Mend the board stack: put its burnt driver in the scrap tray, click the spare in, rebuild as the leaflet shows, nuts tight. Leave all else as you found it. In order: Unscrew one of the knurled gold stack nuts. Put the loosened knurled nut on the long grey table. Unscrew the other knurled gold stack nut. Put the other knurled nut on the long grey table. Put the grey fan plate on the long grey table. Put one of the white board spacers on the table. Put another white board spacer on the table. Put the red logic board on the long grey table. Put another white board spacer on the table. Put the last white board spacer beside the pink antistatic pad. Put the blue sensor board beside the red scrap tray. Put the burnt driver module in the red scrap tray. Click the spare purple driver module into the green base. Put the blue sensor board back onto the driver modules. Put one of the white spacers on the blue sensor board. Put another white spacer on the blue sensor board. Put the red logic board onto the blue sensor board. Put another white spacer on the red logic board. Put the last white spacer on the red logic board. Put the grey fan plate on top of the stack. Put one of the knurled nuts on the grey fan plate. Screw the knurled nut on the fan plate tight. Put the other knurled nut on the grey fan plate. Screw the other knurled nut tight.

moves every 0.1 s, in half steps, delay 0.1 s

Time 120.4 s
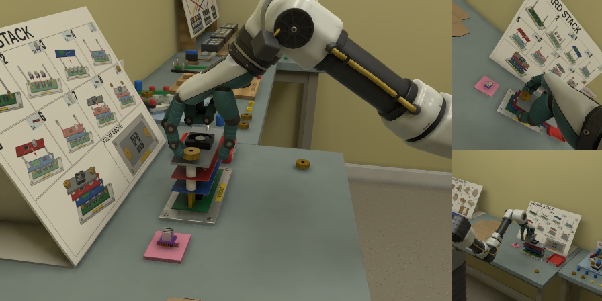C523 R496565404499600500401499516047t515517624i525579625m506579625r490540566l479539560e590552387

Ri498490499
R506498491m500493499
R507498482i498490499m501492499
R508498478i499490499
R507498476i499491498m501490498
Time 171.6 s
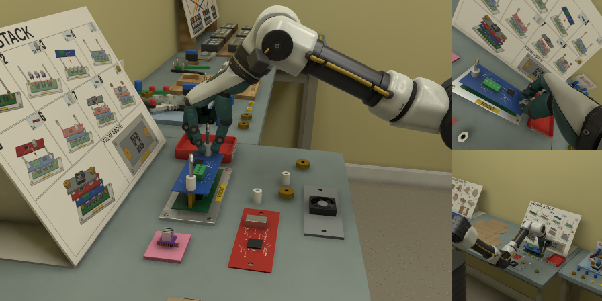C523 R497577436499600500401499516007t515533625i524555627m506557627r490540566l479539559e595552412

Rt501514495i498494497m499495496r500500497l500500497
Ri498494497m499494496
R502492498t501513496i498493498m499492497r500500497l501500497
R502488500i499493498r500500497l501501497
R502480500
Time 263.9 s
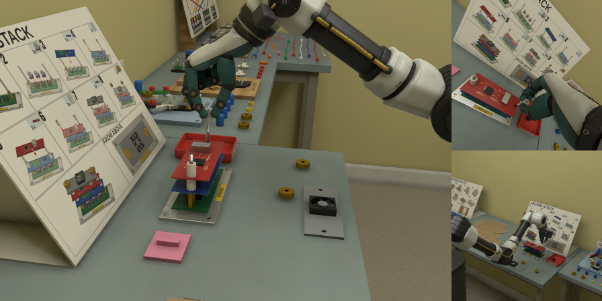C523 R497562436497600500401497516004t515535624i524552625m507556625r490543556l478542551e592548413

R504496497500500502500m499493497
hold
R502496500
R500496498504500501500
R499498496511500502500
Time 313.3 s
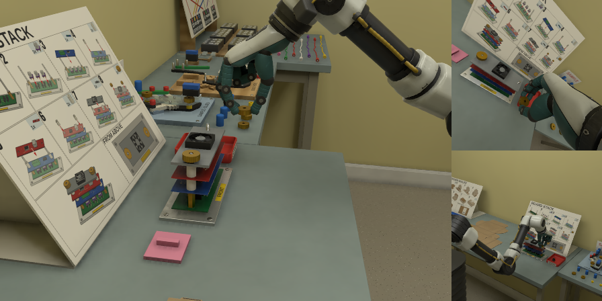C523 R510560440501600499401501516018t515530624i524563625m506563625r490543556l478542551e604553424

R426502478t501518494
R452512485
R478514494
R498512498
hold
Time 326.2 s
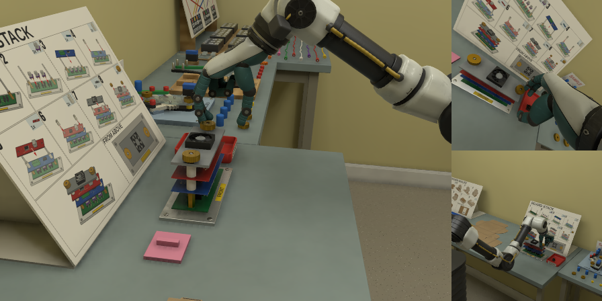C523 R505566441499600500401499516046t514517624i523582626m506575625r490540566l478539559e599552419

R518496486
R506498480i501503500
R495496475i501506500
R488496472
R486496472i501507501
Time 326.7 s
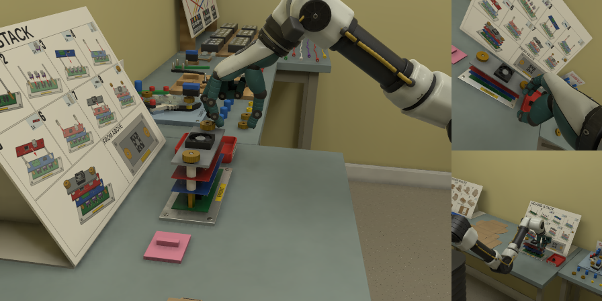C523 R508566438500600500401500516040t515518624i523570624m506576625r490540566l478539559e601554418

R488498474i501510502
R488498474i502512502m501503501
R488500472i502514502m502507502
R487500476i502514501m502510503
R488502480i500503500m502513504
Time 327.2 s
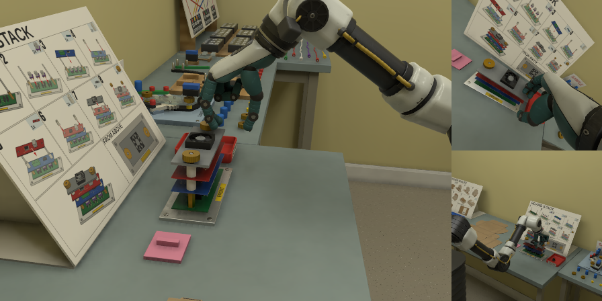C523 R506565433499600501401499516040t515518624i524577625m506568623r490540566l478539559e598554413

R484502483i499496500m502516505
R477502488m501519505
R473500497i499496500m501519504
R476502503m500514502
R487496507m499498499
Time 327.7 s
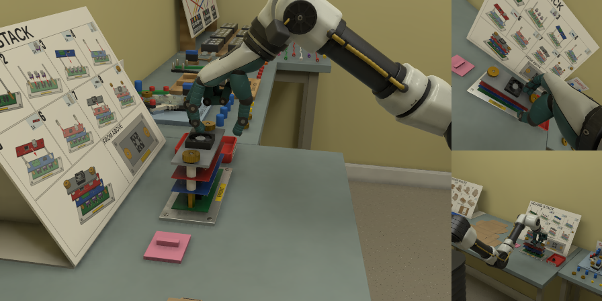C523 R501566429500600500401500516047t515518624i524577626m507582627r490540566l478539559e595553409

R501494514m499492498
R509494523m499491498
R513496524
R515496521
Rm499496500
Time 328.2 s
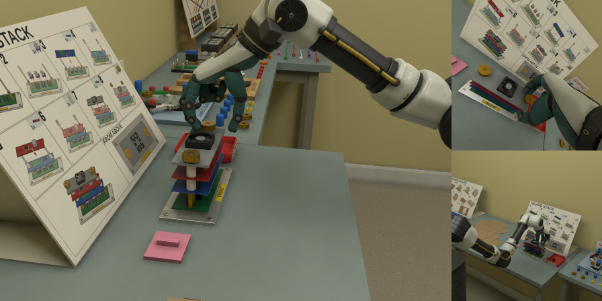C523 R500566434500600500401500516046t514518624i523577626m507580626r490540566l478539559e594551412

R509496504m499494499
Rm499493499
Ri500497499m500492499
hold
Ri500495499m500491498
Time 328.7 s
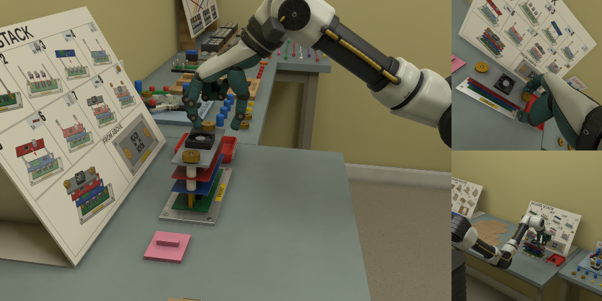C523 R501566435499600500401499516047t514517624i524579626m506580626r490540566l478539559e595551414

Rm500490498
R507496505i499495500
R511496512i499495500m500489498
R512498518i499494500
R512498518i498492499m499491497
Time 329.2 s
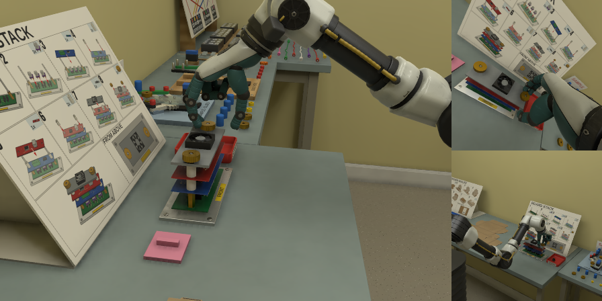C523 R501566437499600500401499516046t514517624i525580626m507577626r490540566l478539559e596551415

R511498516i498490499
R508498517i498488499m500502500
R499498515i498487499m500506502
R490498510i499488498m501507502
R481496496
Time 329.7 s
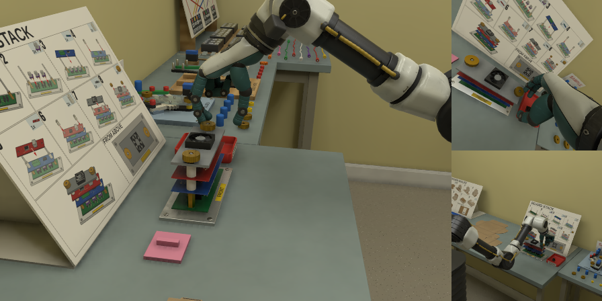C523 R502566442500600500401500516041t515518624i523575625m506571624r490540566l478539559e596550418

R478496480i501502500
R481496455i501507501
R489496437i501507501
R505494446i501505501
R522496469
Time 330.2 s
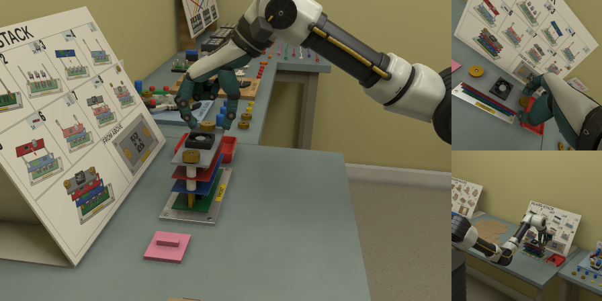C523 R497566434500600500401500516042t515518624i523574625m507576625r490540566l478539559e592549411

R525498495
R521498512
R513496524
R510498531m499497500
R510498531m498493499
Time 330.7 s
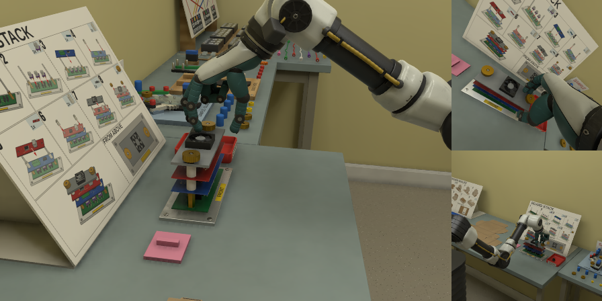C523 R501566433499600500401499515046t515518624i524576626m508581626r490540566l478539559e595552412

R512496530m498492499
R512496528m498491498
R508498527i498493499
R499498525i497490499m500499500
R491496516i498490499m501503501
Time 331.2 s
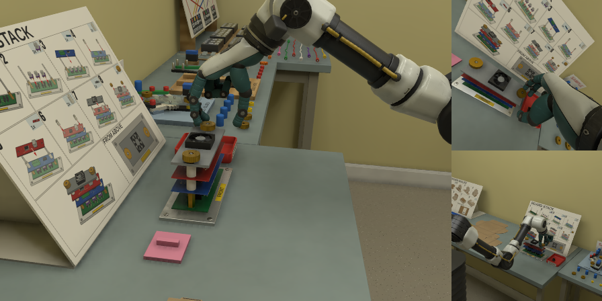C523 R502566440499600500401499516046t515518624i525583626m505573624r490540566l478539559e597551417

R481496498i499493499
R476496481500498500500i500501500
R477498470500486500500
R487498466500468500500
R496498478500444500500
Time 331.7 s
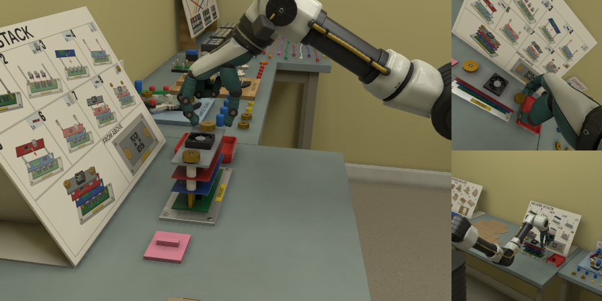C523 R498566439500600500401500512043t515518624i523574625m506576625r490540566l478539559e592548415

R500496492500428502500
R502496500500420502500
R502496500500422500500
R502494498500448500500
hold
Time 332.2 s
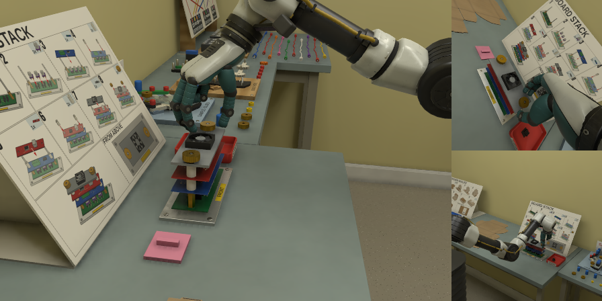C523 R497567436500600500412500453043t515518624i523575625m506576625r490540566l478539559e588539421

hold
hold
hold
hold
Rt500505500i500496500m500495500
hold
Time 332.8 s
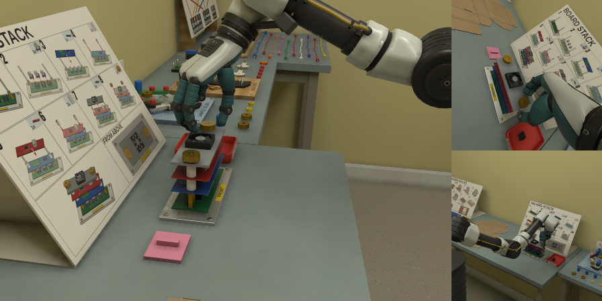C523 R497567436500600500416500446043t515518624i523575625m506576625r490540566l478539559e587537422

Rm500495500
Rt500504500i500496500m500495500
Rt500504500m500495500
Ri501496500m500495500
Rt500504500i500496500m500495500
